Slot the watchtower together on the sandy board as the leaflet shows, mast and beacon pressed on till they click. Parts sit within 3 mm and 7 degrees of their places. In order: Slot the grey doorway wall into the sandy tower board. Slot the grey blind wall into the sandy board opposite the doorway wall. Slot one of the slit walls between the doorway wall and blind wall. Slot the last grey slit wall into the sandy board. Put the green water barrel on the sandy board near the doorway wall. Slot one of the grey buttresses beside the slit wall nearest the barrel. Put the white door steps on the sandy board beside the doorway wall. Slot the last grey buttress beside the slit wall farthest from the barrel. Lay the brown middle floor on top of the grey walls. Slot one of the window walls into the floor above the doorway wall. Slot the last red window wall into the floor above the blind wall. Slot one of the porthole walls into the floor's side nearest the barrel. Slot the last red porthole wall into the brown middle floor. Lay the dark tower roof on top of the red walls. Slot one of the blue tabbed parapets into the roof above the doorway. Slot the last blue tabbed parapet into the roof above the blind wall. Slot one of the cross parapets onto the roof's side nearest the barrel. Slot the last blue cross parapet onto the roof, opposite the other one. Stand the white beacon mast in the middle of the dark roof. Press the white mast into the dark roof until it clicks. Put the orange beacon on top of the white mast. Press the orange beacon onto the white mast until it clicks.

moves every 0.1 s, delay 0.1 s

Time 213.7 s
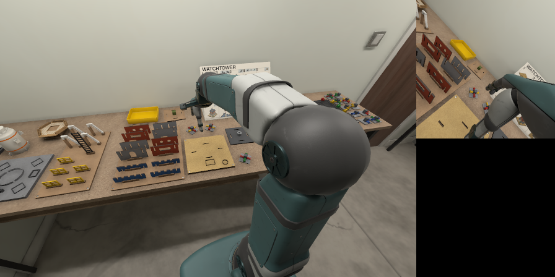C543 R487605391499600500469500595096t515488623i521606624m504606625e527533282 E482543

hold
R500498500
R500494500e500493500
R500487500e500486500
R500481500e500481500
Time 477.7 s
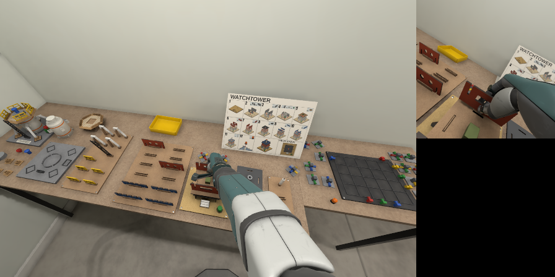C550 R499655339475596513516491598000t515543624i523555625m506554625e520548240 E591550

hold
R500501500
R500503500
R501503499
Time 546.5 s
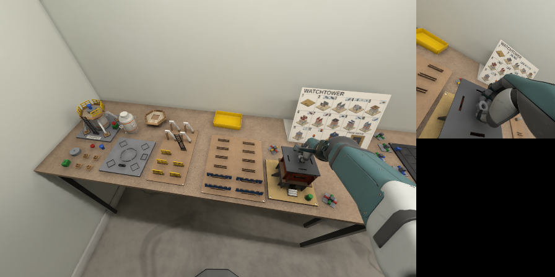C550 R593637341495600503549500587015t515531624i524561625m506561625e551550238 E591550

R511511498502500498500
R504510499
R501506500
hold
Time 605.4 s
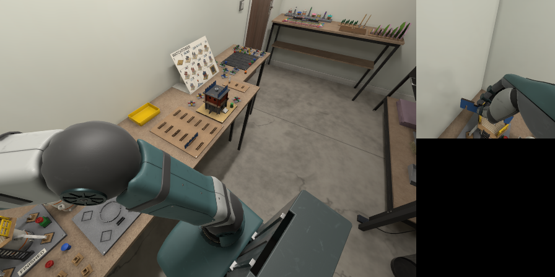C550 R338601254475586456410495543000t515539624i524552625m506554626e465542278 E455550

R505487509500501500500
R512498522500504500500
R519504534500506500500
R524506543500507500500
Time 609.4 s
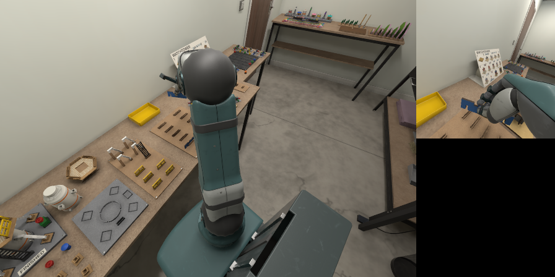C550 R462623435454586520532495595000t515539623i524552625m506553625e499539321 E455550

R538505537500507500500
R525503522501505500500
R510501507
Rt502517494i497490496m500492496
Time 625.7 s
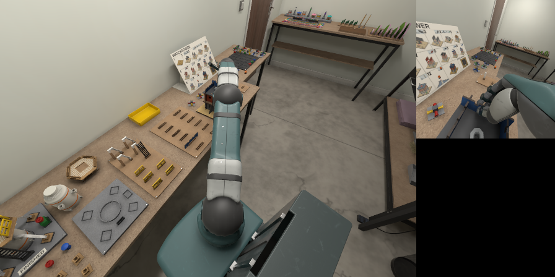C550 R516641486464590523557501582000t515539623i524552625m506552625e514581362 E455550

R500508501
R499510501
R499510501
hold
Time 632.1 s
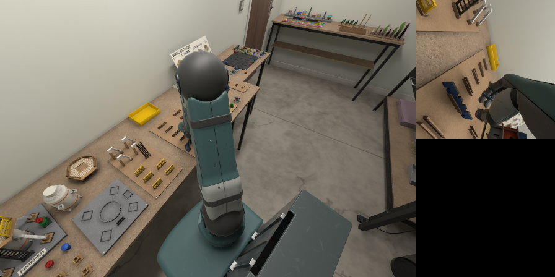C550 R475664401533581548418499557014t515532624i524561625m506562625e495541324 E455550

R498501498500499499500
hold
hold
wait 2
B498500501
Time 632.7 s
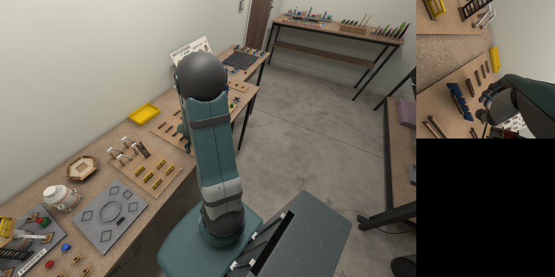C550 R474665400533581549417500556014t515532624i524561625m506562625e495541323 E455550

B495500501
B493500500
hold
hold
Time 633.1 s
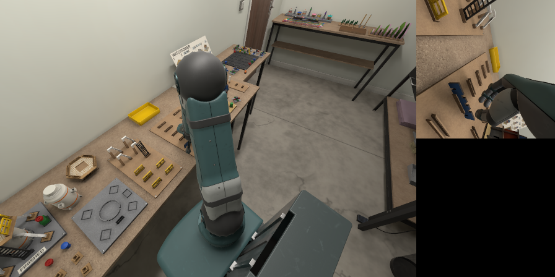C550 R474665400533581549417500556014t515532624i524561625m506562625e494541323 E455550

hold
hold
hold
R500502500500500500500
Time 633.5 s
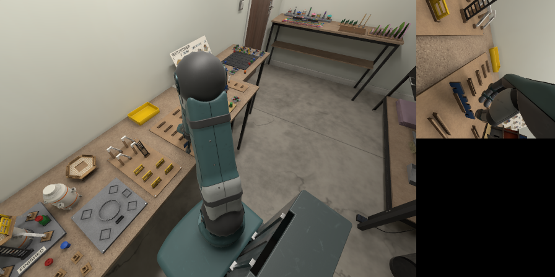C550 R474665400533581549417500556014t515532624i524561625m506562625e495541323 E455550

R499504500
R500505500
R500506500
hold
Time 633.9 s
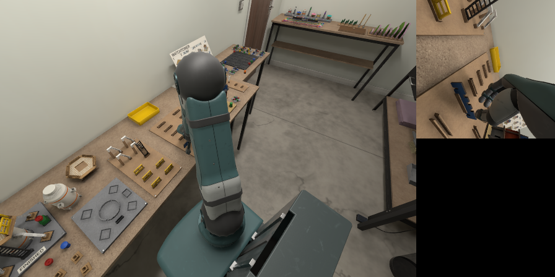C550 R474666400533581549417500556014t515532624i524561625m506562625e494542325 E455550

hold
hold
R500509500
R500518501
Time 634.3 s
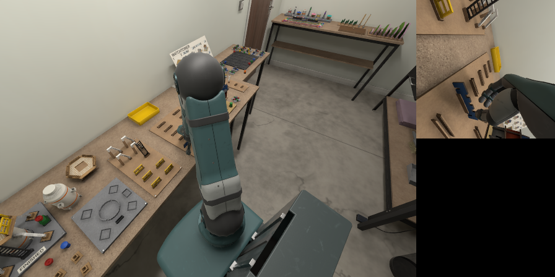C550 R474667400533581549417500556014t515532624i524561625m506562625e494543326 E455550

R499519501
R500515500
R500509499
hold
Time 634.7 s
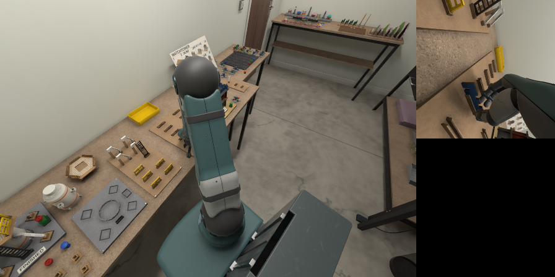C550 R474675400533581549417500556014t515532624i524561625m506562625e492547332 E455550

hold
Rt500504500i500495500m500495500
hold
Rt500504500i500495500m500495500
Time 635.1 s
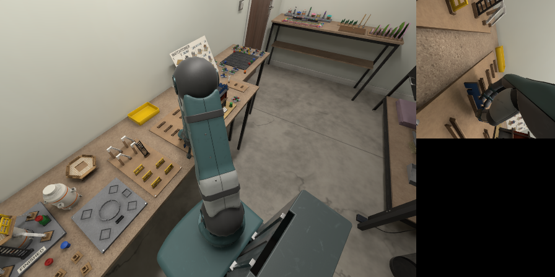C550 R474676400533581549417500556008t515535624i524558625m506558625e491548333 E455550

Rt500504500i500495500m500495500
Rt500504500i500499500m500495500
Rt500504500m500495500
Rt500500499i500498499m500499499
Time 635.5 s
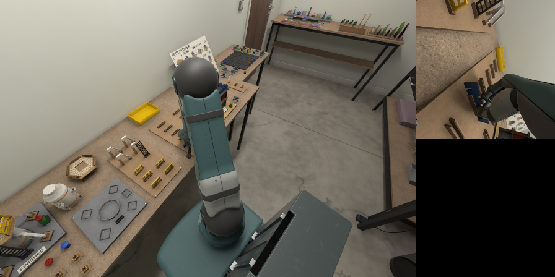C550 R474675400533581549417500556002t515538625i524556626m506554626e492548333 E455550

Rt501508497i499493498m500496498
Rt502517493i498489496m499493495
Rt502519492i497489496m499491495
Rt502520492i497490496m499490495
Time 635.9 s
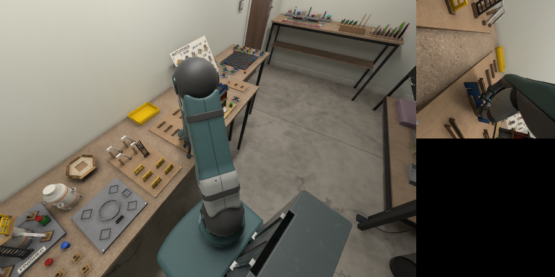C550 R474675400533581549417500556000t516539624i524553625m506553625e492548333 E455550

R500499500t502520492m499490495
R500492500t502517493i498491496m499492495
R501482500t501513495i499493498m499493497
R501470500
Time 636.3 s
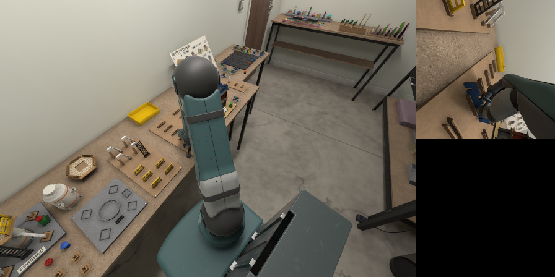C550 R474672400533581549417500556000t515539623i523553625m506553624e493545329 E455550

R500462501
R500455501
R500451500
R500450500
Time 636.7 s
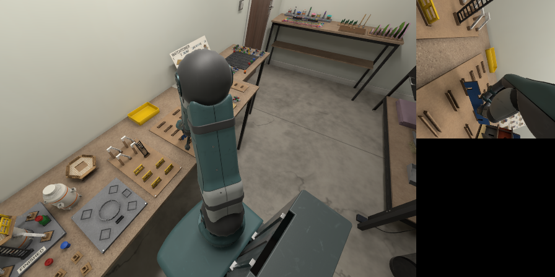C550 R474656400533581549417500556000t515539623i524553626m506553625e496538318 E455550

R500450501
R500451501
R501450500
R501450500
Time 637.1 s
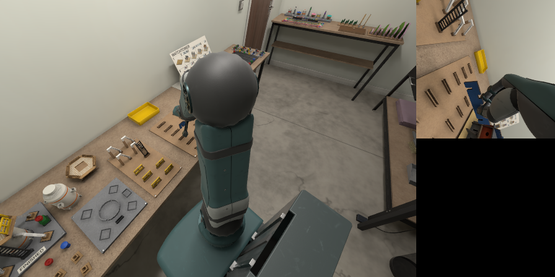C550 R474631400533581549417500556000t515539623i524553626m506553625e504531295 E455550

R501451501
R500452501
R500455500
R500464500
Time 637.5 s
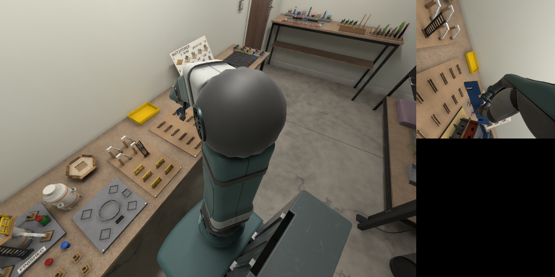C550 R474610400533581549417500556000t515539623i524553626m506553625e508530284 E455550

R500476501
R500489501
hold
R501500500
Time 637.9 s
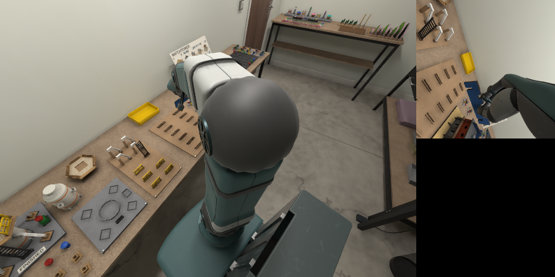C550 R474604400533581549417500556000t515539623i524553626m506553625e508530281 E455550

hold
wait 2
B500500502
B500500506
B500500513
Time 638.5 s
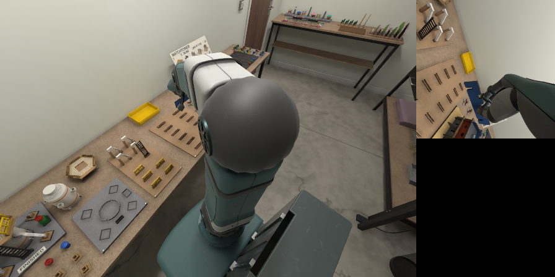C550 R474604400533581549417500556000t515539623i524553626m506553625e508530281 E455550

B500500521
R499499500 B500500528
B500500534
B500500540
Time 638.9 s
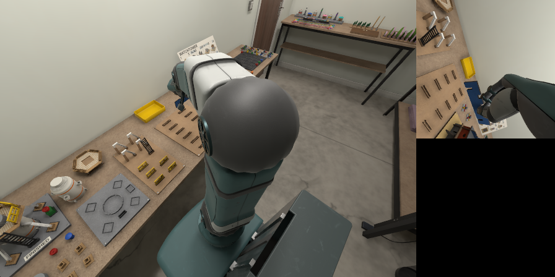C550 R473604400533581549417500556000t515539623i524553626m506553625e508530281 E455550

B500500547
B500500553
B500500558
R499500500 B500500562
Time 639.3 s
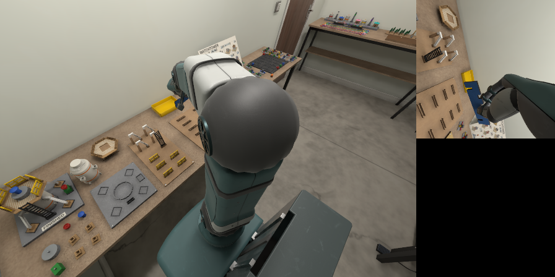C550 R474604400533581549417500556000t515539623i524553626m506553625e508530281 E455550

B500500567
R499500499500500500500 B500500571
B500500574
B500500578
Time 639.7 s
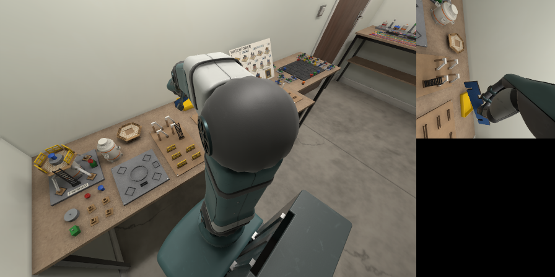C550 R473604400532581549417500556000t515539623i524553626m506553625e508530281 E455550

B500500580
B500500582
B500500583
B500500584
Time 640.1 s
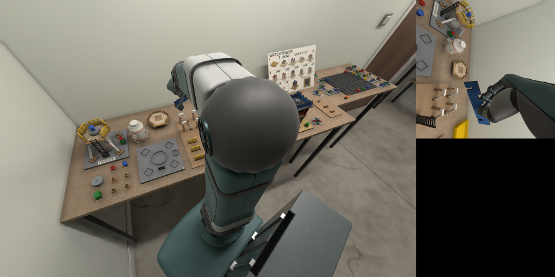C550 R473604400532581549417500555000t515539623i524553626m506553625e508530281 E455550

B500500585
B500500584
B500500583
B500500581
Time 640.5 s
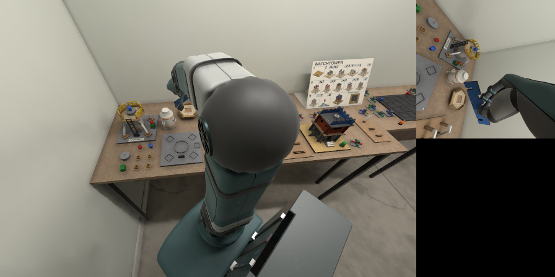C550 R473604400533581549417500555000t515539623i524553626m506553625e508530281 E455550

B500500579
B500500576
B500500573
B500500568
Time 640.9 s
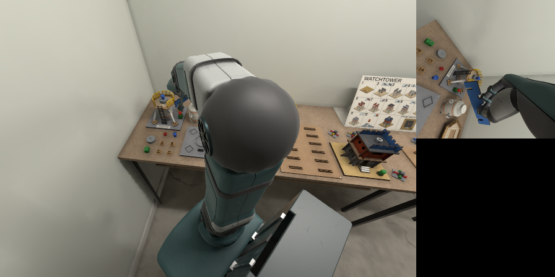C550 R473604400533581549417500556000t515539623i524553626m506553625e508530281 E455550

R500500500 B500500564
B500500560
B500500554
B500500549
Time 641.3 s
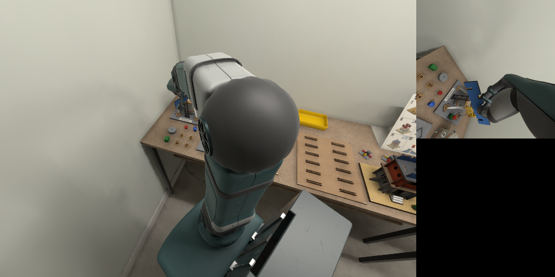C550 R473604400533581549417500556000t515539623i524553626m506553625e508530281 E455550

B500500543
R500500500t500512496i498492497m500492496 B500500537
B500500529
R501500501 B500500522
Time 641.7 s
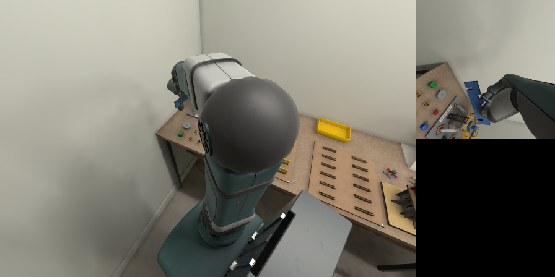C550 R473604400533581549417500556000t515539624i523553626m507553625e508530281 E455550

B500500516
B500500510
B499500503
B495500500
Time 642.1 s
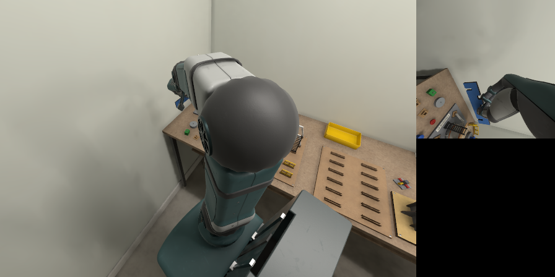C550 R474604400533581549417500556000t515539624i523553625m507553625e508530281 E455550

B489500499
B482500499
Rt501514495i499494497m499493496 B475500500
B469500500
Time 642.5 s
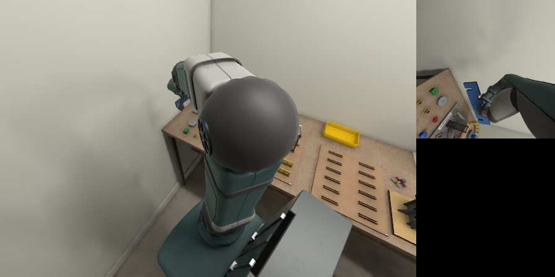C550 R474604400533581549417500556000t515539624i523553625m507553625e510530280 E455550

B464500500
B458500500
B452500500
B447500500
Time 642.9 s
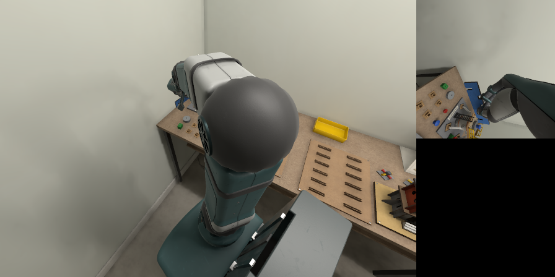C550 R474604400533581549417500556000t515539624i523553625m507553625e509530281 E455550

B443500500
B439500500
B436500500
B433500500
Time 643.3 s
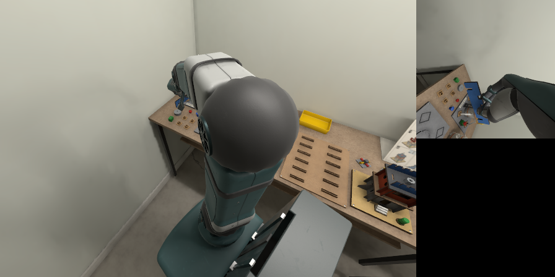C550 R474604400533581549417500556000t515539624i523553625m507553625e511530279 E455550

B431500500
B428500500
B427500500
B427500499
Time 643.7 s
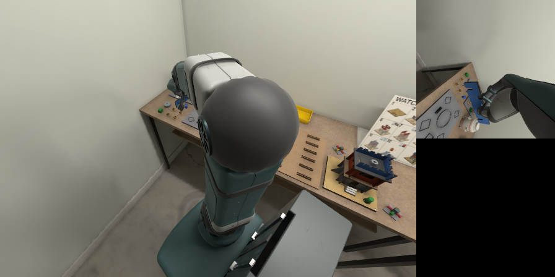C550 R474604400533581549417500556000t515539624i523553625m507553625e508530281 E455550

B428500499
B428500500
B430500500
B431500500
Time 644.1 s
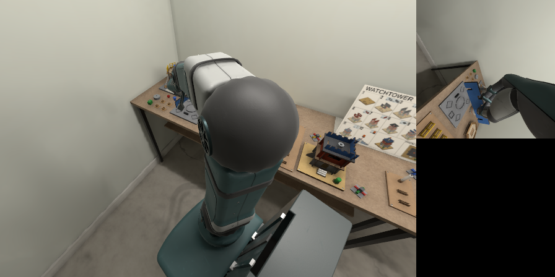C550 R474604400533581549417500556000t515539624i523553625m507553625e508530281 E455550

B434500500
B437500500
B441500500
B445500500
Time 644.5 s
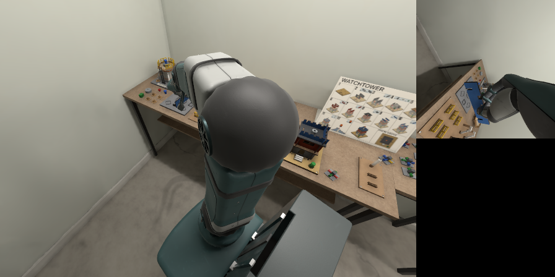C550 R473604400533581549417500556000t515539624i523553625m507553625e510530280 E455550

B449500500
B454500500
B460500500
B466500500
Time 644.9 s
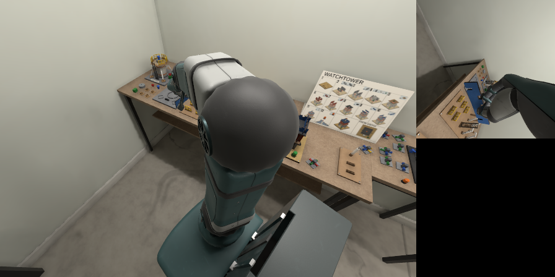C550 R473604400533581549417500556000t515539624i523553625m507553625e509530280 E455550

Rt502514495i499495498 B472500500
B478500500
B485500500
B491500500
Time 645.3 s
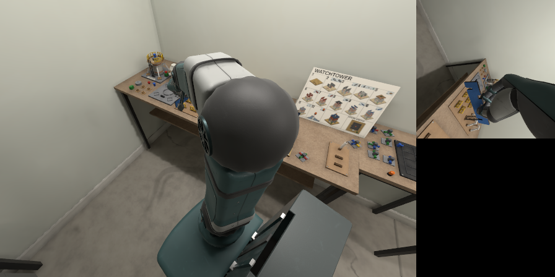C550 R473604400533581549417500556000t516539624i524553625m507553625e508530281 E455550

B497500502
B500500510
B501500523
B500500538
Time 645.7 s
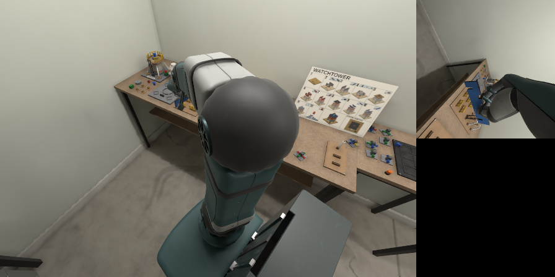C550 R474604400533581549417500556000t516539624i524554625m507553625e508530281 E455550

R500500499 B500500550
B500500560
R499500500 B500500568
B500500572
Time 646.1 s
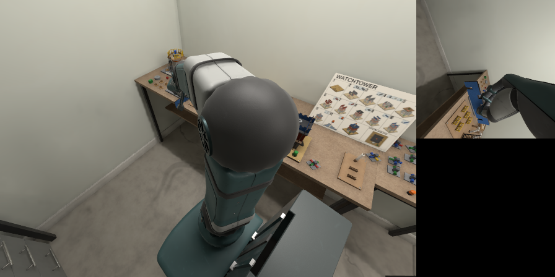C550 R473604400533581549417500556000t516539624i524554625m507553625e508530281 E455550

B500500574
B500500573
B500500571
B500500565
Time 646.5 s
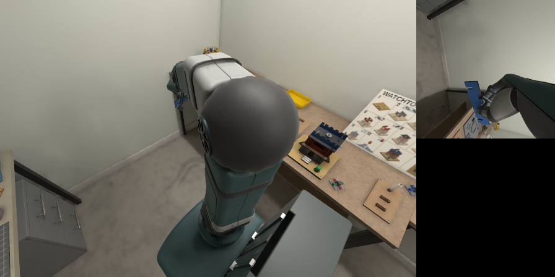C550 R473604400533581549417500556000t516539624i524554625m507553625e508530281 E455550

B500500557
B500500546
R500500500 B500500533
B500500519
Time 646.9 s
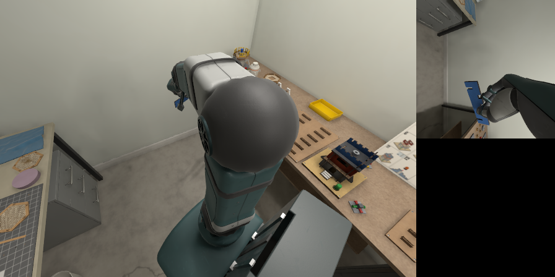C550 R473604400533581549417500556000t516539624i524554625m507553625e508530282 E455550

R501500500t501515494i499494498m498492495
Rt501514494 B496500500
Rt501514495i499495498 B489500499
Rt501513495m500493496 B482500500
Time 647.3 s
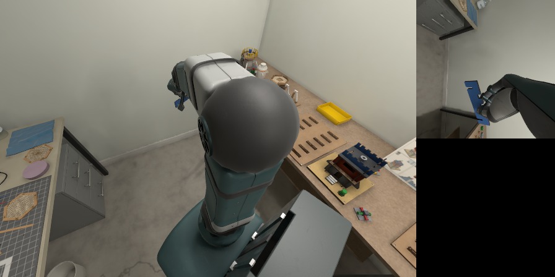C550 R474604400533581549417500556000t516539624i524554625m506553624e509530280 E455550

Ri498494498m500494497 B475500500
B469500499
B463500499
B458500500
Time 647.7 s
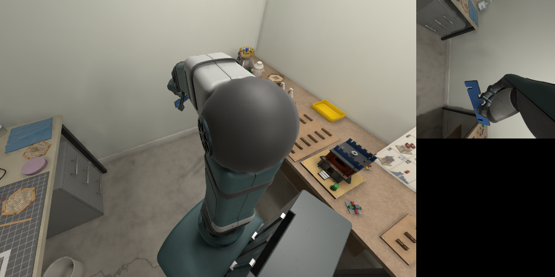C550 R474604400533581549417500556000t516539624i524554626m506553624e510530280 E455550

B452500500
B447500499
B443500499
B439500499
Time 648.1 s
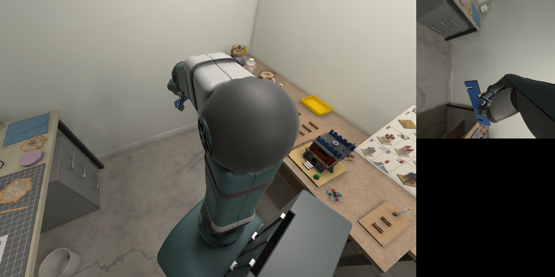C550 R474604400533581549417500556000t516539624i524554626m506553624e511530279 E455550

B435500500
B432500500
B430500499
B428500499
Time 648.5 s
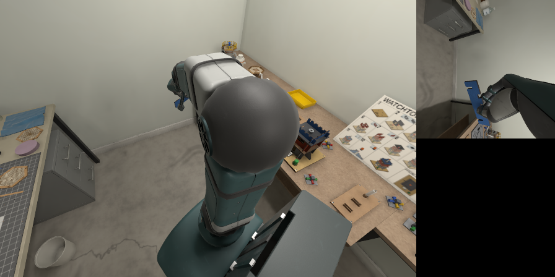C550 R474604400533581549417500556000t516539624i524554626m506553624e508530281 E455550

B428500499
R500500501 B427500499
B427500499
B428500499
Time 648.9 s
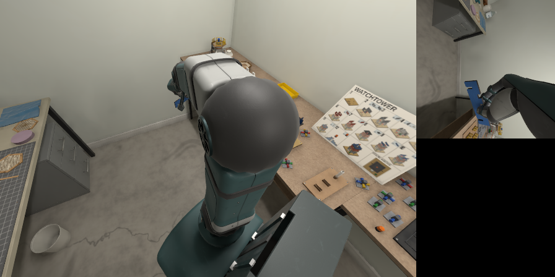C550 R474604400533581549417500556000t516539624i524554626m506553624e511530279 E455550

B430500500
B433500500
B435500499
B438500499
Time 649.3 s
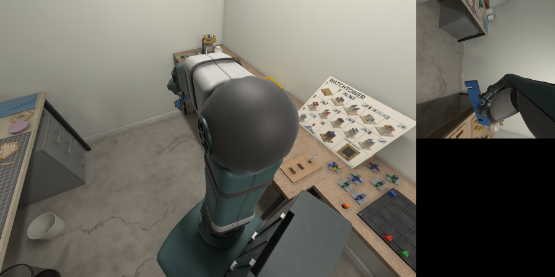C550 R474604400533581549417500556000t516539624i524554626m506553624e508530282 E455550

B442500499
B447500500
Rt500513495i499493497 B452500500
B457500500
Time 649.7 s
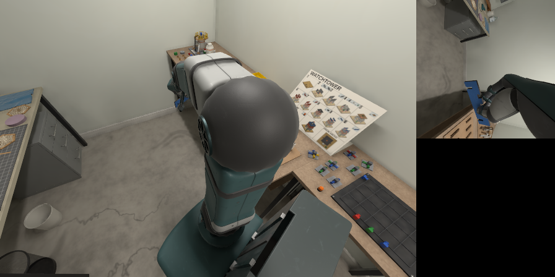C550 R474604400533581549417500556000t516539624i524554626m506553624e510530280 E455550

B463500499
B469500499
B475500500
B482500500
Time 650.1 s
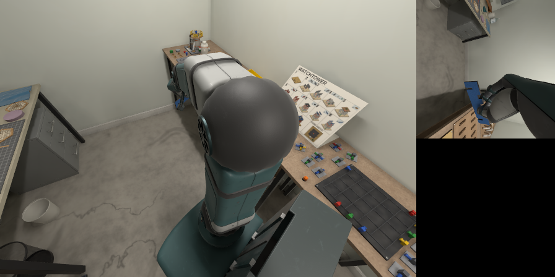C550 R474604400533581549417500556000t515539624i524553625m506553625e509530281 E455550

B488500500
hold
B499500494
B501500482
